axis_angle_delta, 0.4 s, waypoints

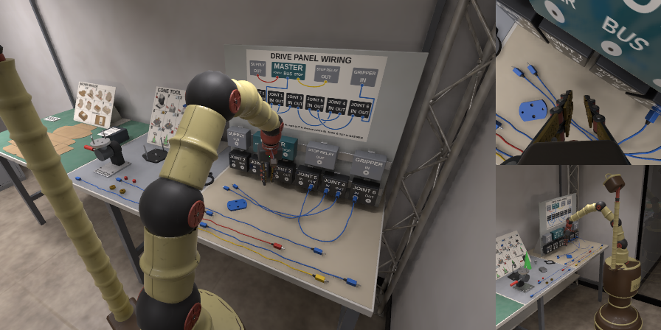R 648 226 99, 13 14 -98, 76 -64 1, 24. Base. Camera -60 -323 736, 62 58 -54, 67 -74 -3

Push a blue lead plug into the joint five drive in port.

position: -4.1 11.2 -1.6; rotation: 0.01 0.00 1.00 29.7
base: 0.0 0.0 0.0
